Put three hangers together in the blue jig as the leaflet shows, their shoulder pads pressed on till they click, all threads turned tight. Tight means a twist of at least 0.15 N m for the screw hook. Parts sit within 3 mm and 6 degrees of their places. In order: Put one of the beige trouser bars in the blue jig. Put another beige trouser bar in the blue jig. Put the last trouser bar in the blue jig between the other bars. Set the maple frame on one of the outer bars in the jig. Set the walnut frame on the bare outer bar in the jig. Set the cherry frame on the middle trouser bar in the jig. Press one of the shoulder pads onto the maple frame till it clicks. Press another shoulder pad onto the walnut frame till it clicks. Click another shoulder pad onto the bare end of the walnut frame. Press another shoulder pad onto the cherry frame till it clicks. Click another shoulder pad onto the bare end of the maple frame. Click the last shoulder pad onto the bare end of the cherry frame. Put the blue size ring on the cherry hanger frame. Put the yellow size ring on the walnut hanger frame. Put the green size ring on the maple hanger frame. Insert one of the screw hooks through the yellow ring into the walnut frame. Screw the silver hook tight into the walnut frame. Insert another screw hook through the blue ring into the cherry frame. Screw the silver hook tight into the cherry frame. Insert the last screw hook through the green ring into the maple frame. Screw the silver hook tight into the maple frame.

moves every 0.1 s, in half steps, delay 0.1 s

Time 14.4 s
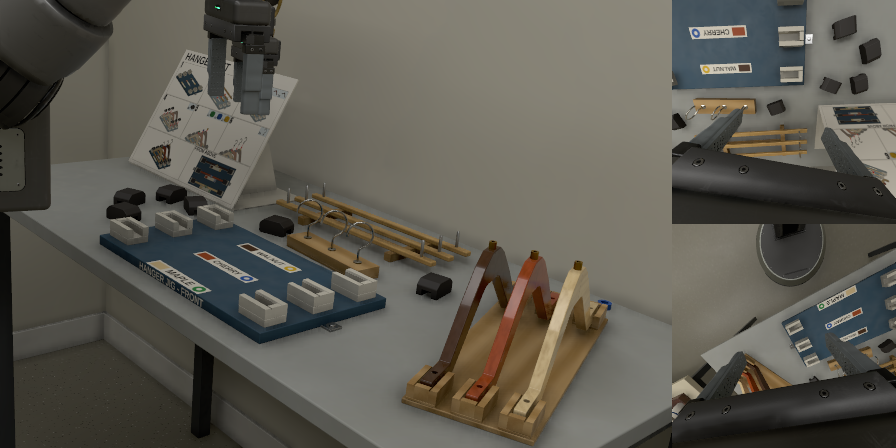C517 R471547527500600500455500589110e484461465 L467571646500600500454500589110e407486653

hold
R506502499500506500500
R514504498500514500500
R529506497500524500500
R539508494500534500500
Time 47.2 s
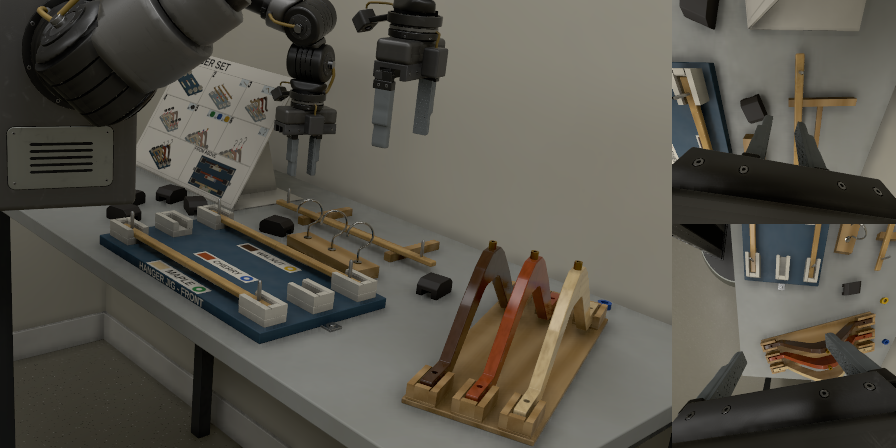C517 R527556533500600500550500586110e517472473 L493604665500600499585501553032e435515671

L519498531502468498500
L515498521500476498500
hold
hold
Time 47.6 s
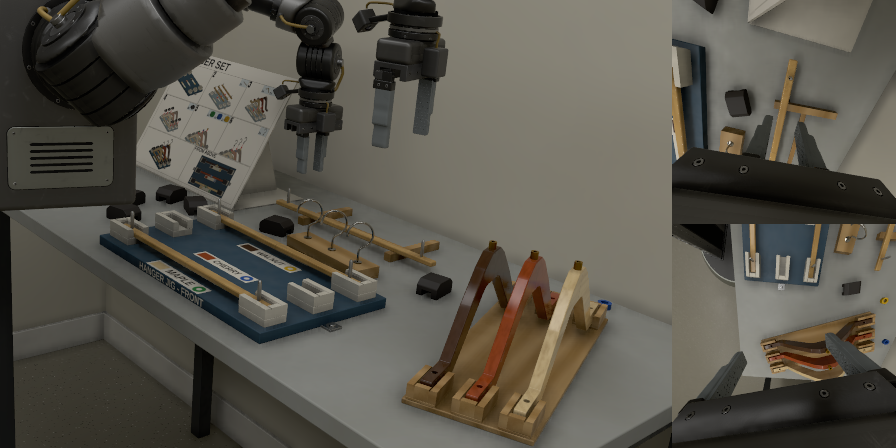C517 R527556533500600500550500586110e517472473 L496604671500600500572500569032e438516670

hold
L515512484500500500500
L534524467
L556542442
L570550428500498500500
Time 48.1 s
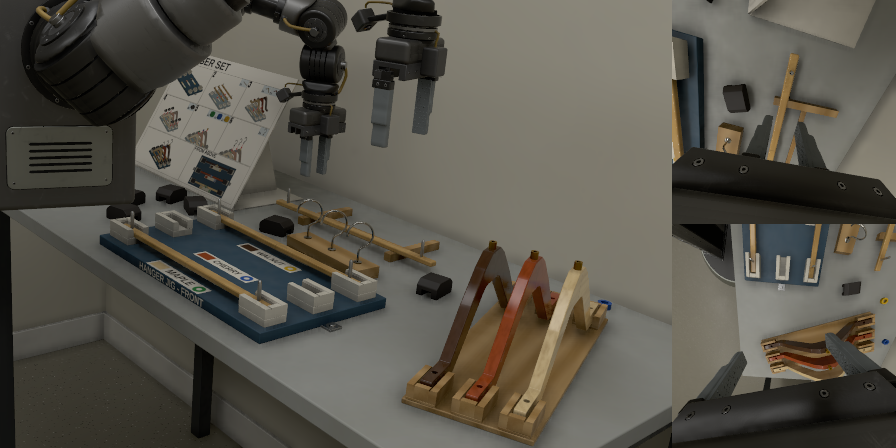C517 R526555534500600500550500586110e517472473 L499606668500600500572500569032e441518668

L578558417
L576556421502498500500
L559554437
L541552458
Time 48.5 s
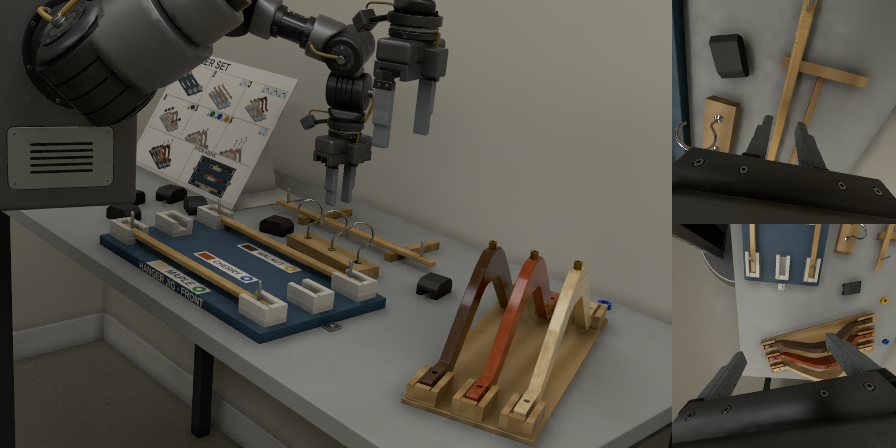C517 R527556533500600500550500586110e517472473 L513616654500600500571500570032e455526655

L520552479
L507548493
L500532500
hold
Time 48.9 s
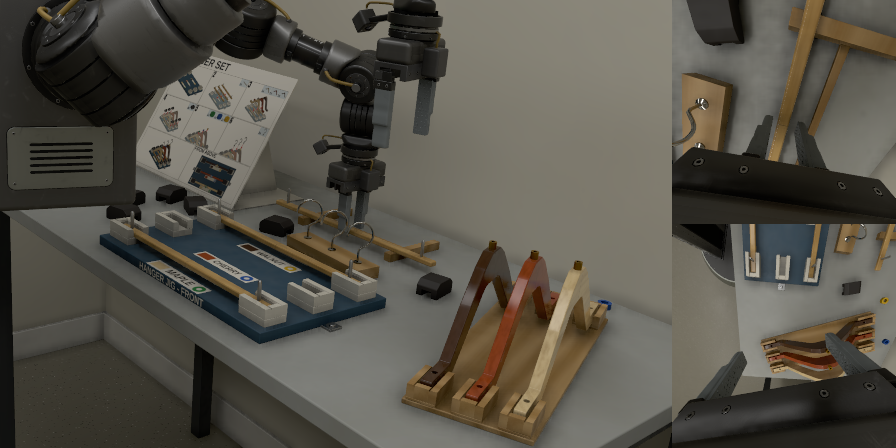C517 R527555533500600500550500586110e517472473 L518626649500600500571500570032e462534647

hold
hold
hold
L500500500500498500468
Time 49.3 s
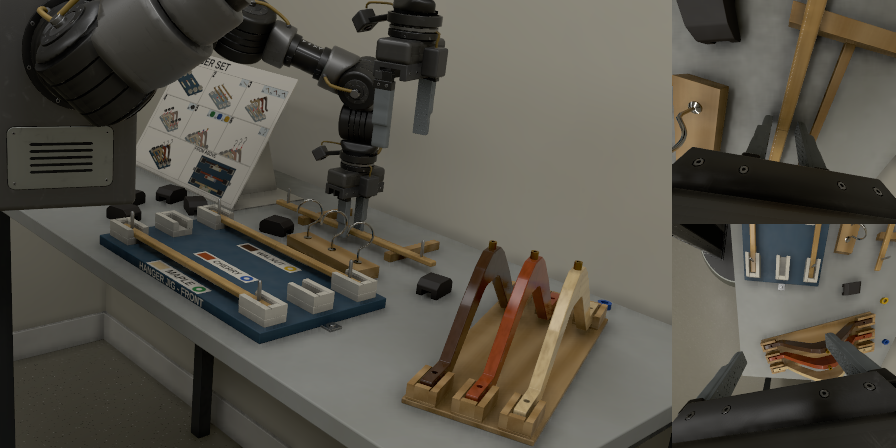C517 R527555533500600500550500586110e517472473 L518628649500600501571500570032e461535647

hold
L500500500
hold
hold
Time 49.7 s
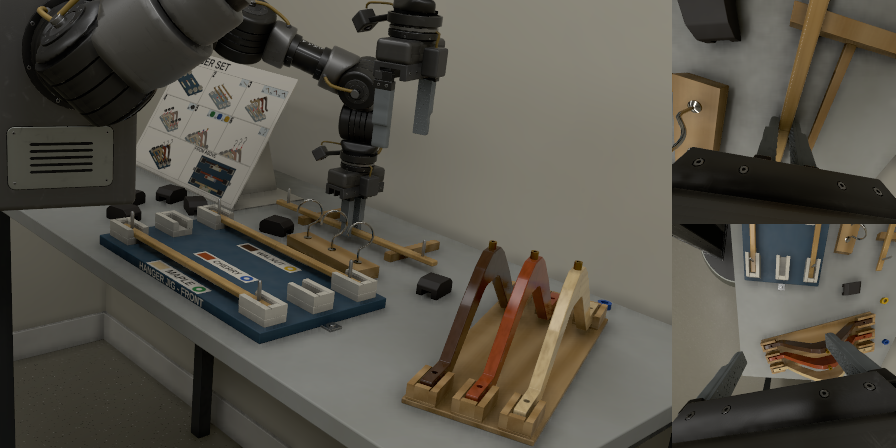C517 R527555533500600500550500586110e517472473 L518628649500600500570500571015e462535647

hold
L500496500
L500480500
L500456500e497464508
L501426496500502500500e494442509
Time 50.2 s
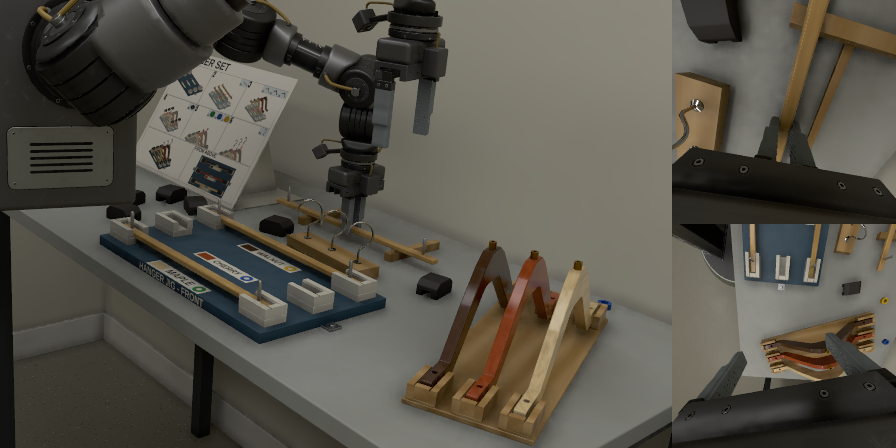C517 R527556533500600500550500586110e517472473 L518626649500600501570500571015e461535647

L498404489
L498390477e491420503
L498390465e493414495
L499410443498502500500e499420484
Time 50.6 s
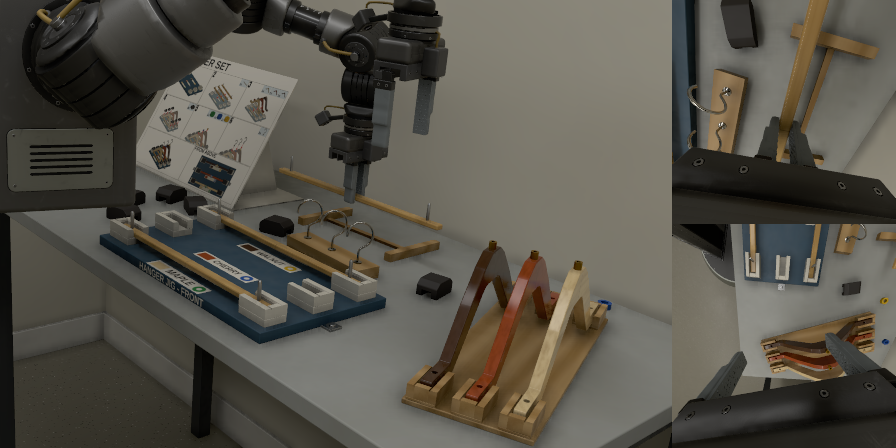C517 R527555534500600500550500586110e517473473 L518608646500600501571499570015e460522649

L498436423e504440476
L496466400e511460469
L494486386
L485500380500502500500e518484464
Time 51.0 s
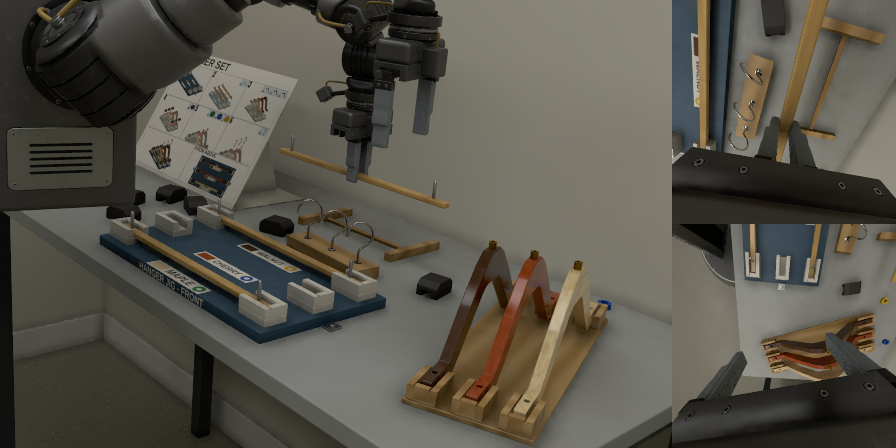C517 R527555533500600500550500586110e517472473 L518597631500600500572500570015e460510645

L473504380e515486468
L448504392e505484485
L426502407
L404500430
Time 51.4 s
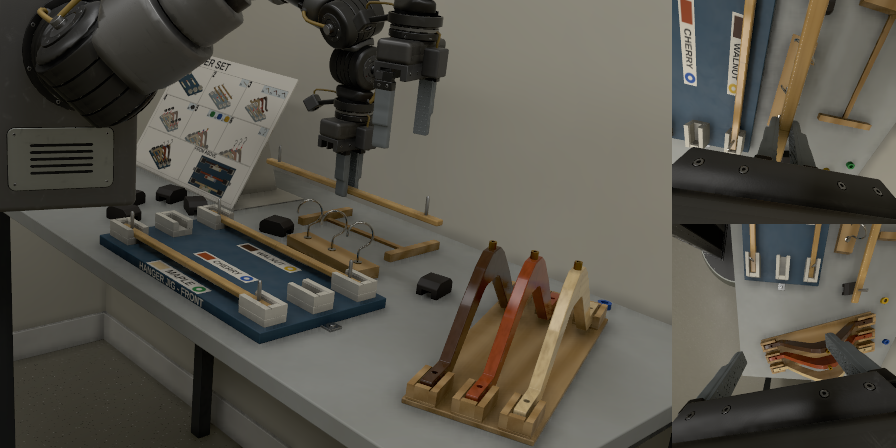C517 R527556533500600500550500586110e517472473 L511597609501600501572499569015e463507639

L391504448498502502500
L383508457e481500529
L383512461500502502500e486502522
L386518463e492504515
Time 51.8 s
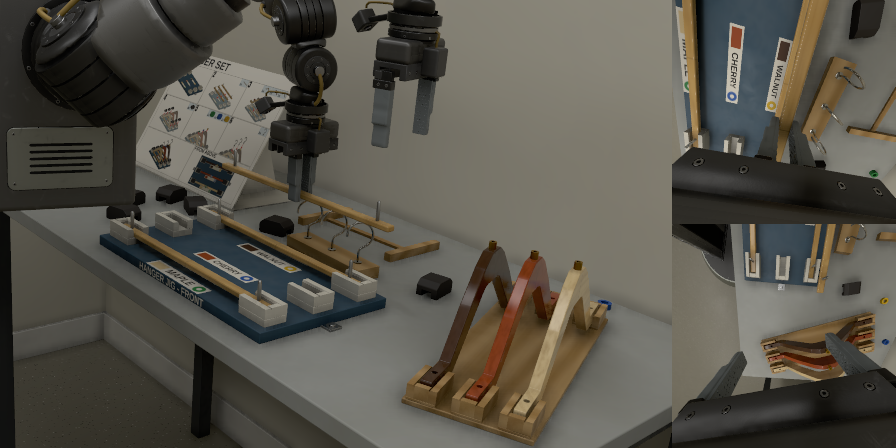C517 R527555534500600500550500586110e517472473 L491598598501600500573499569015e459507644

L392532466500502502500
L411556472
L436578480
L467578491
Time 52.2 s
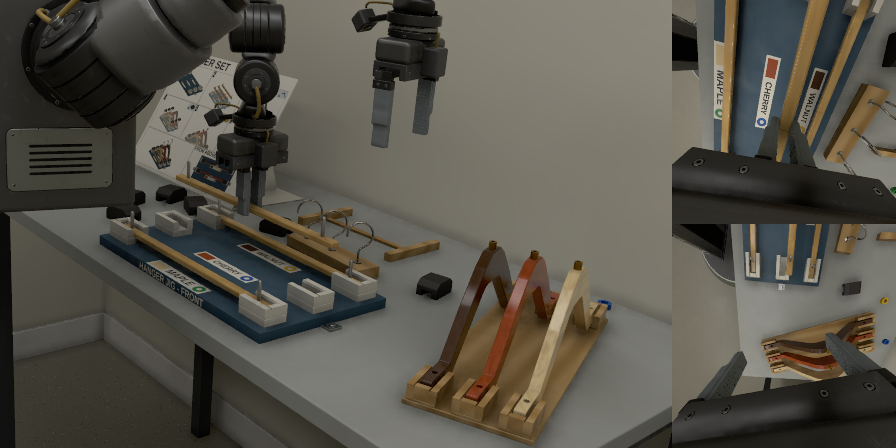C517 R526555533500600500550500586110e517472473 L472606592500600500573500568015e459510646

L486562496500502500500
L496534499
hold
hold
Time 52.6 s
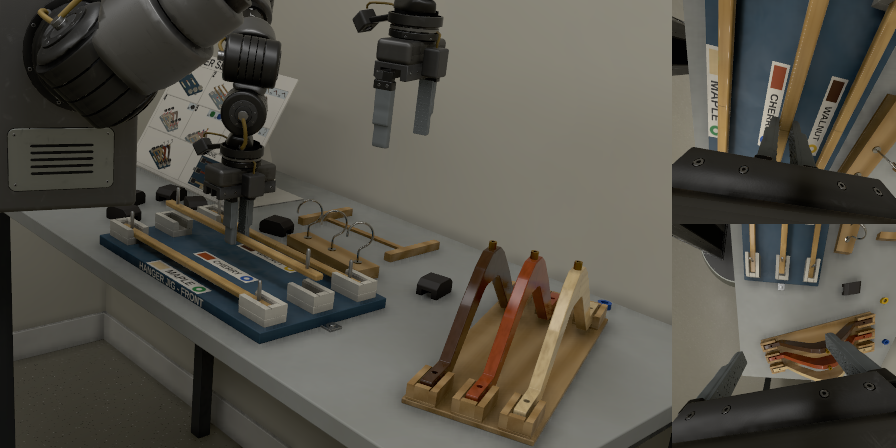C517 R527555533500600500550500586110e517472473 L469616591500600500574500567015e462521645

hold
hold
L502512500
L500520500500498500500
L500522500
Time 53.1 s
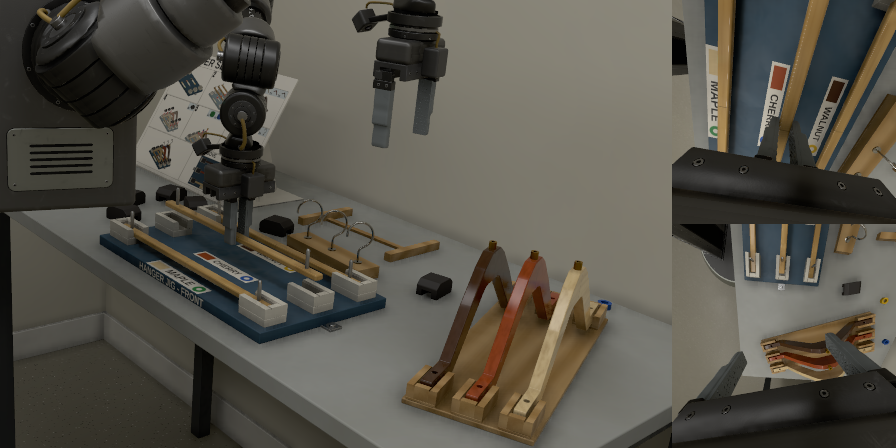C517 R527555533500600500550500586110e517472473 L469617591500600500574500567015e462521645

L500514500
L500510500
L498512500
L500516500
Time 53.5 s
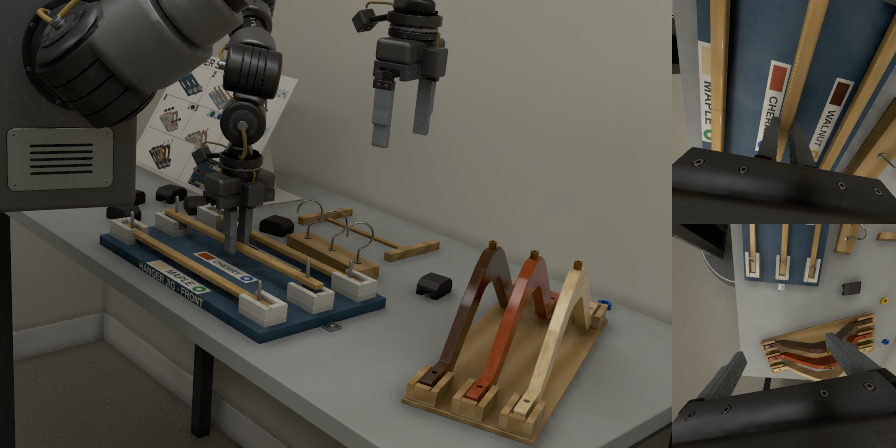C517 R527555533500600500550500586110e517472473 L469620591500600500573500568015e462524645

L500518500
L500516500
L500514500
hold
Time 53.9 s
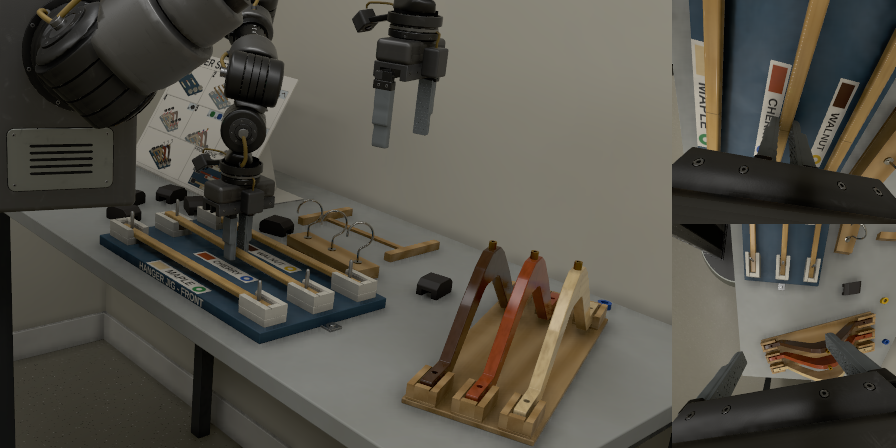C517 R527556533500600500550500586110e517472473 L469623591500600500573500568015e463527645

hold
hold
R500500500500500500460 L500502500502500502517
R500500500500500500460
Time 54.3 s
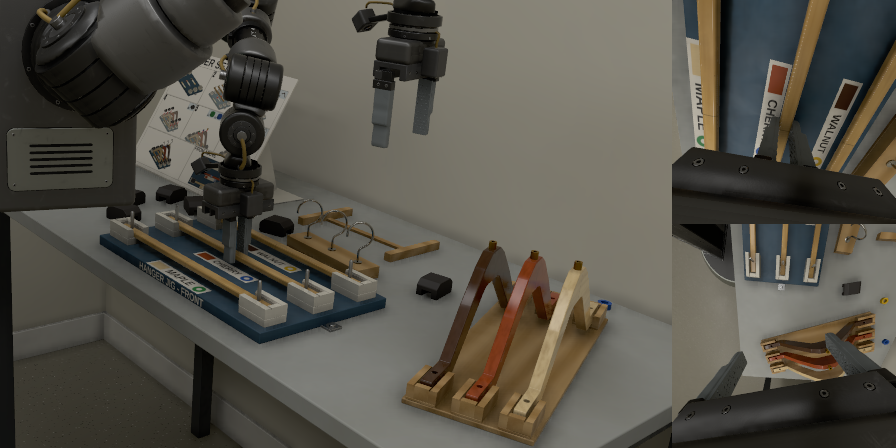C517 R527555533500600500550500586110e517472473 L469624591501600500573500568015e462528645

R500500500500500500460
hold
R500500500500500500460
R500500500500500500460
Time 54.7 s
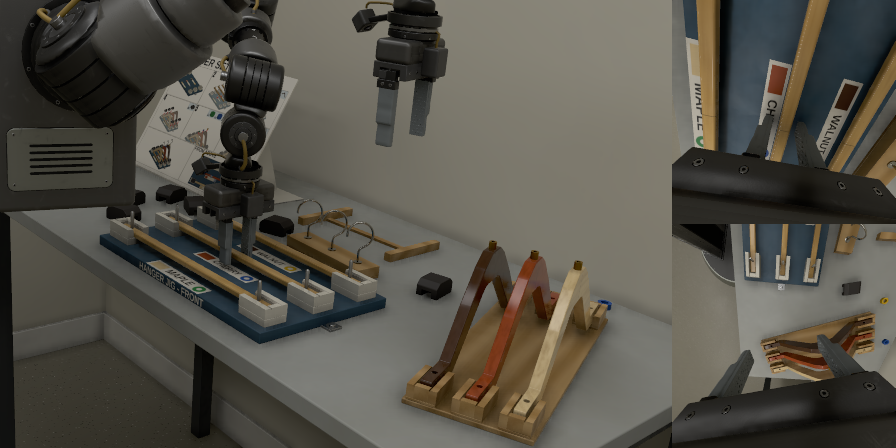C517 R527556533500600500550500586082e517472473 L469625591500600500573500568032e463528645

R498498500500500500471
hold
hold
R500500500
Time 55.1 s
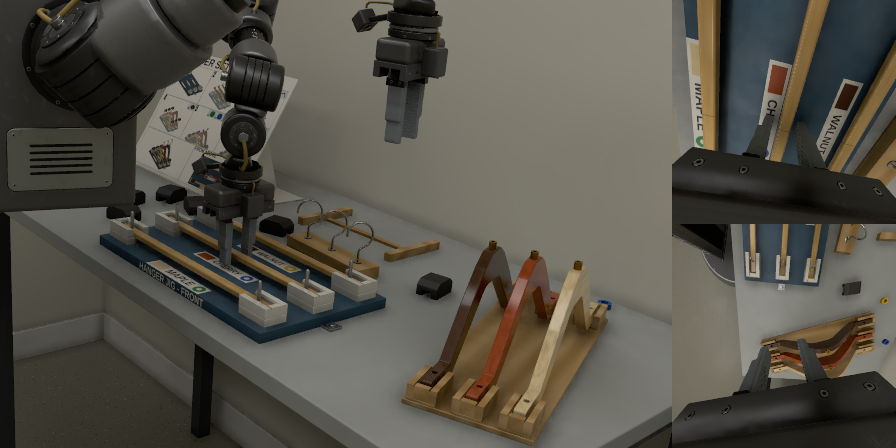C517 R527555533500600500550500586038e517472473 L469624591500600500573500568032e463528645

R504502501500502500500 L498496500
R518506499500508500500 L498478500
R537512498500516500500 L497458504500502500500e496454501
R562520494500528500500 L495440517500514500500e483440519
R578526492500536500500 L486434538500526500500e465438539
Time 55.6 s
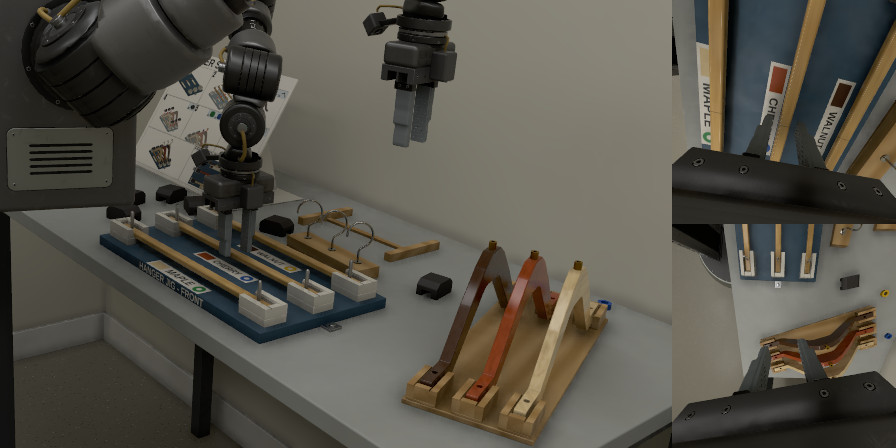C517 R531557533500600500556500583038e518474473 L469619592500600500574500567032e463525645

R586528492500542500500 L473442565500534500500e445448564
R586526494500542498500 L463454589500536500500
R584526495500544498500 L457466604500538500500
R580524495500542498500 L455472606500536500500
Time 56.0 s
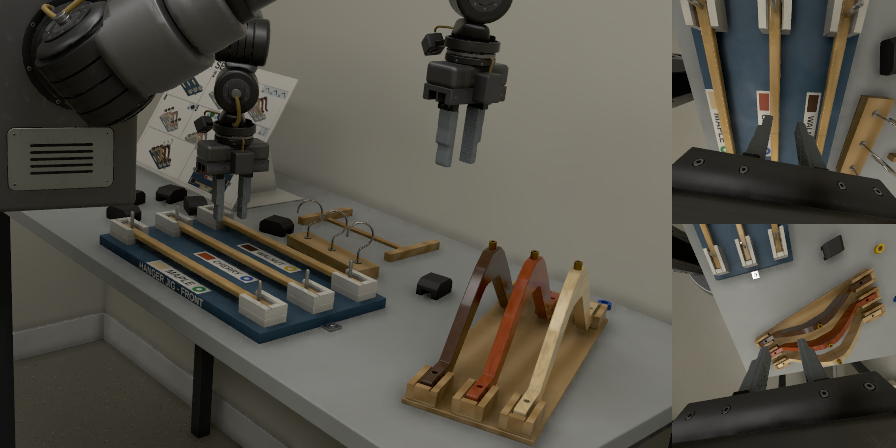C517 R549563532499600500578500562038e522480476 L463608607500600500588500547032e449513660

R578524494500544498500 L455476606500536500500
R574524494500542498500 L457476606500536502500
R570522493500544500500 L455478606502536502500e381484570
R568522493500542500500 L454478608502536500500
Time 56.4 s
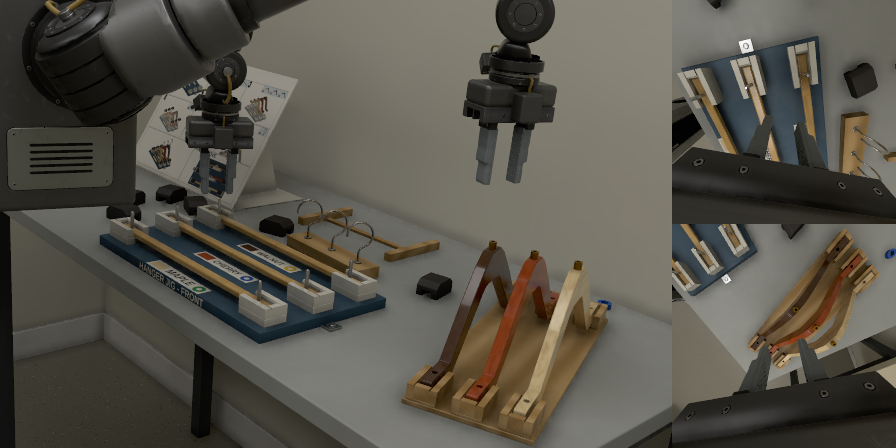C517 R562567531500600500591500541038e525485480 L455604625500600499596500527032e433512672

R568520495498544498500 L454480608500536500500e375482549
R566520494498542498500 L456482608500536500500e376482539
R565520496500544498500 L454484608500536500500
R564522494500542498500 L455488606502536500500
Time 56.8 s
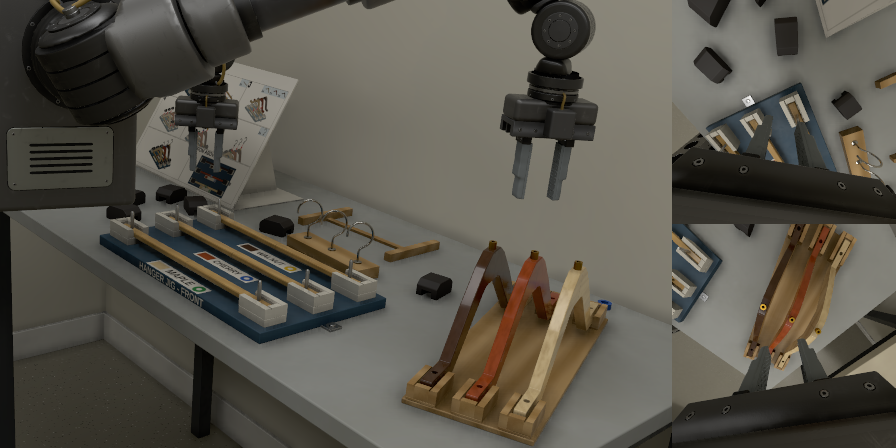C517 R576571529499600500599501510038e528492490 L446600648501600499600499501032e403508684

R562522494500542498500 L455488604502536502500
R558522495500542500500 L460488599502534502500
R549526498500542500500 L467490580500528500500
R539532498500542498500 L477494557500520500500
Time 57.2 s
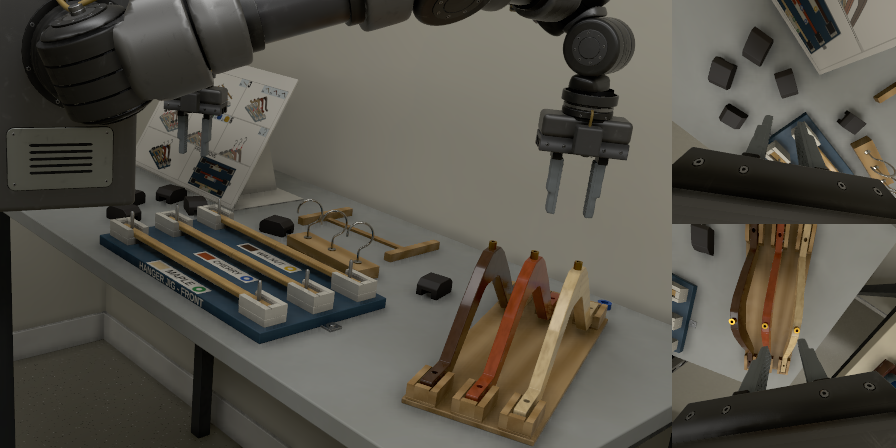C517 R585575528499600500599501486038e530499498 L439598664500600499598500481032e388511687

R529536499500542498500e505542531 L487498530e478498498
R521538495500540500500e505534517 Le494496499
R512534498500530500500e504526511
R504526499500520500500 L500498498502500500500
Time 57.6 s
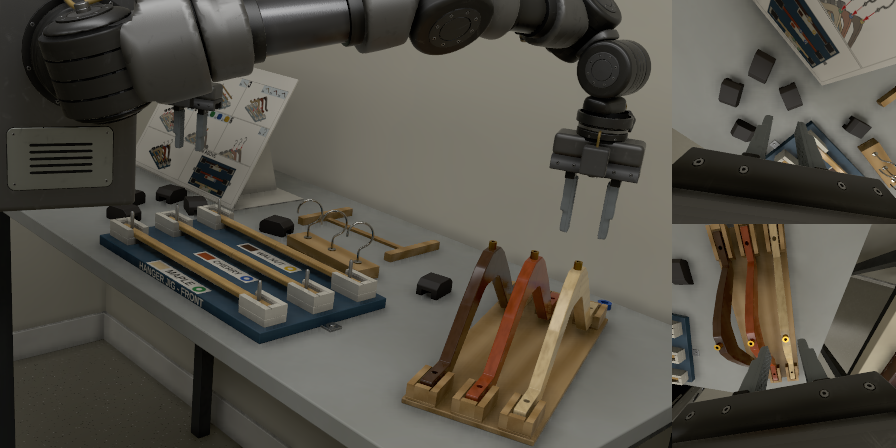C517 R591582528499600500592501460038e530508505 L436598670500600499597500475032e381512687

R500514502500510498500 L500500500
hold
hold
hold
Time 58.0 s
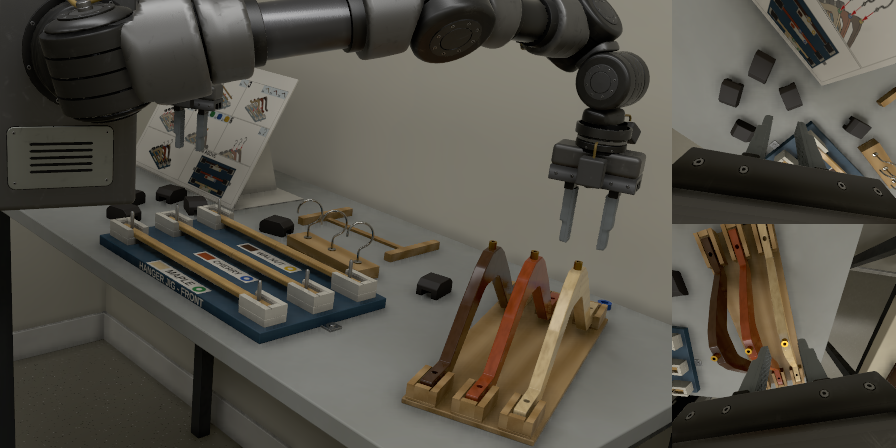C517 R591584528500600500589500454038e531510505 L436598670500600500597500475032e382512687

hold
R501520496
R499540494
R497556493
R498556498
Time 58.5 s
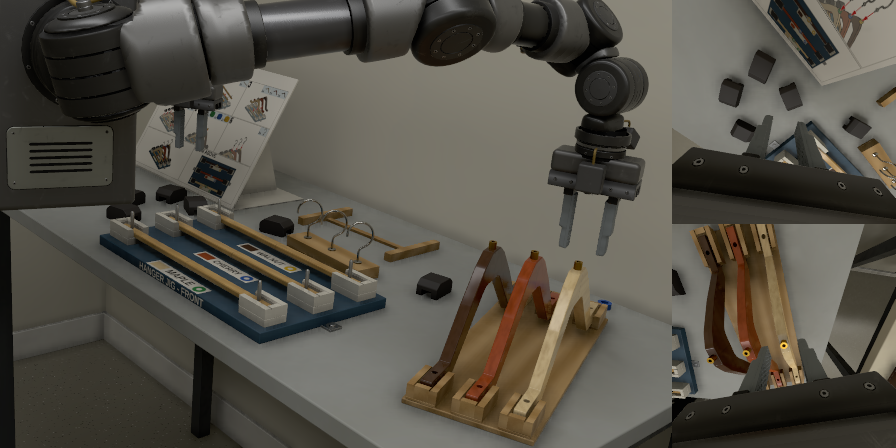C517 R591588528500600500589500454038e532511503 L436598670500600500597500475032e382512687

R500554498
R500546500
R500528500
R500512500500500500500
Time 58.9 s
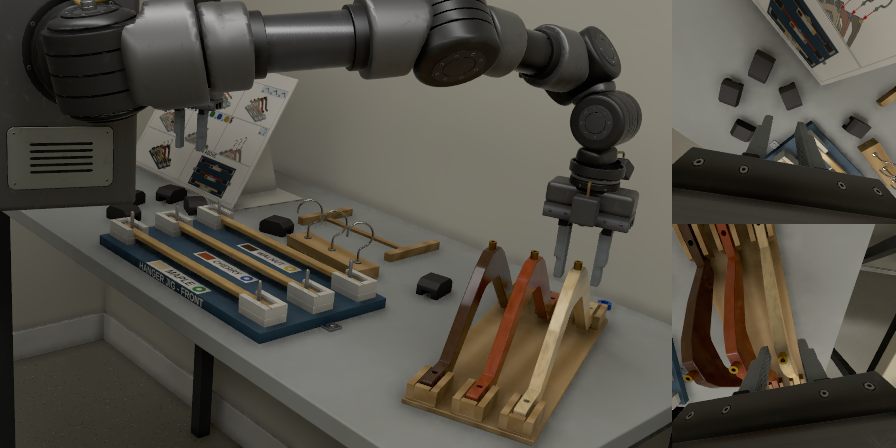C517 R591598527500600500589500454038e533517501 L436598670500600500597500475032e382512687

hold
hold
R500498500500500500462
hold
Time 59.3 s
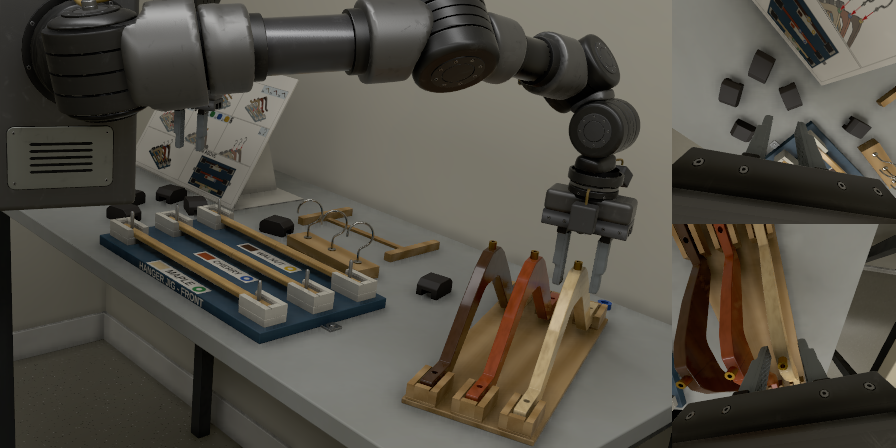C517 R591599527500600500589500454038e534518501 L436598670500600500597500475032e382512687

hold
hold
hold
hold
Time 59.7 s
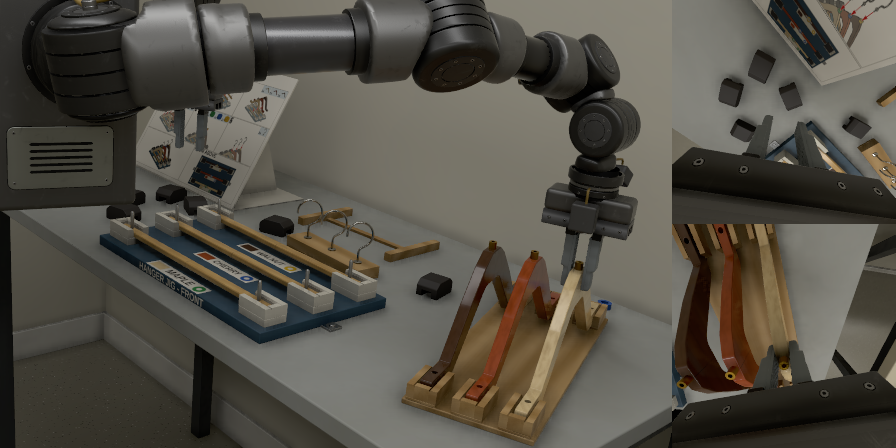C517 R591599527500600500589500454016e533518502 L436598670500600500597500475032e382512687

R500496500
R500480500
R498458500
R496434501500498500500
R491420503500496500500
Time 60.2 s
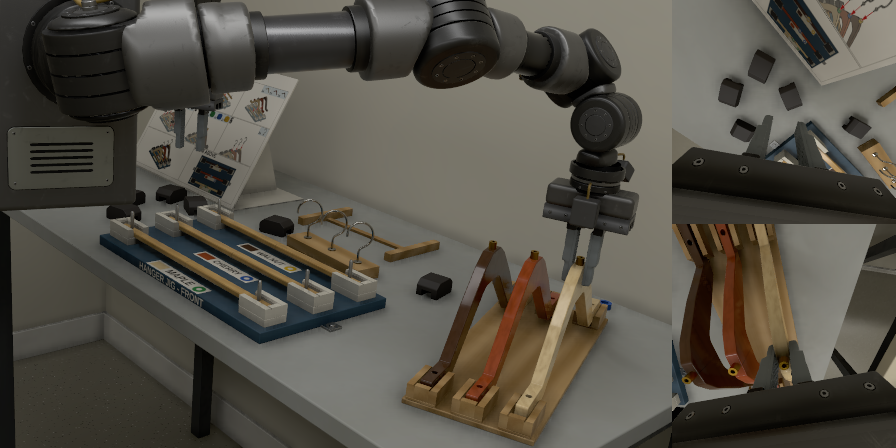C517 R591596527500600500589500454016e533516502 L437598670500600500597500475032e382512687

R476402508500490500500
R457396515500484500500
R431402523500476500500
R410422530500468500500e476410448
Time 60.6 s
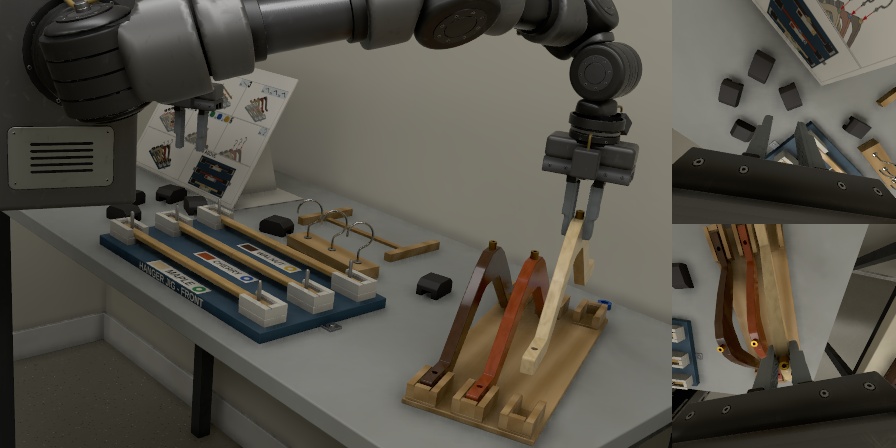C517 R587579529500600500591500459016e531503500 L437598670500600500597500475032e382512687

R393446535500462502500
R382468538500460502500
R380484543500458502500e484456463
R380496543500458500500e481460479
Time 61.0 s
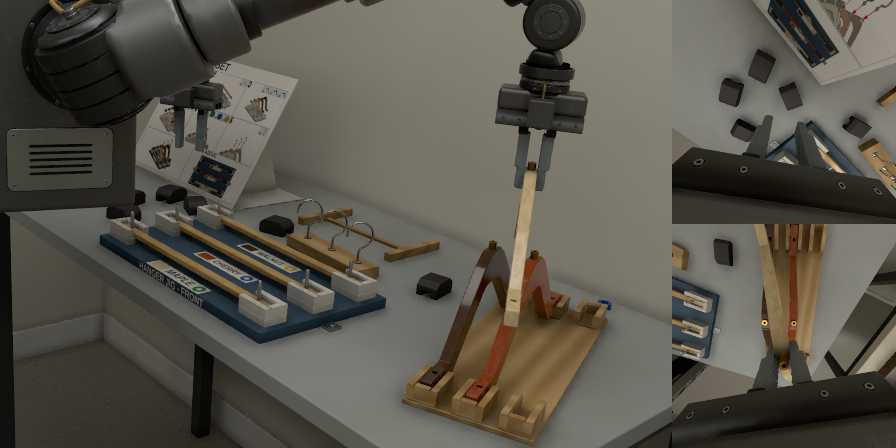C517 R568567535500600500598500481016e527489489 L436598670500600500597500475032e382512687

R378502543500458502500e483466491
R376504543500458502500e486476500
R378504543500458502500e488482510
R377506545502458502500e487484520
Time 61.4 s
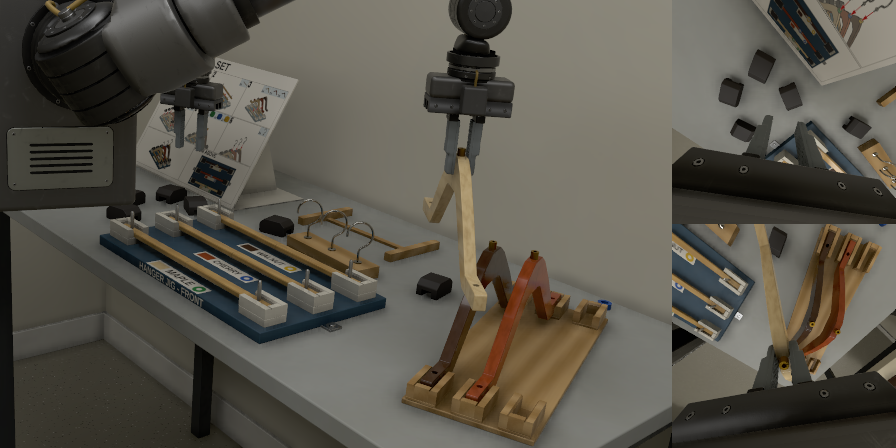C517 R546567543501600500600499508016e523482487 L436598670500600500597500475032e382512687

R377506545500458502500
R378506543500458502500
R386508540500462502500
R395510538502468502500
